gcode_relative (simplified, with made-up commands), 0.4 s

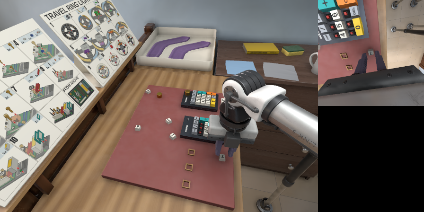R 537 126 925, -1 0 -100, -100 -9 1, 24. Camera 606 467 1387, 25 -70 -67, -96 -29 -6

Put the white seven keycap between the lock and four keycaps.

G91 G1 X-0.4 Y0.8 Z-20.6 A0.0 B-0.1 C1.0 S24.2
